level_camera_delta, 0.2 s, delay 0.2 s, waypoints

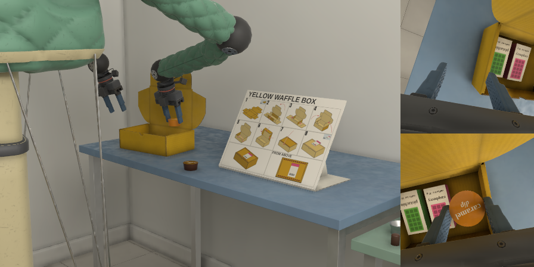R -106 380 2255, 19 95 24, 78 0 -62, 52. L -353 357 2394, 32 94 14, 77 -18 -61, 64. Base. Camera 509, 0 19 98, 100 1 0

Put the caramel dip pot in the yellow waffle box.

R496546509501501500498 L500500500501500501500 B500500500
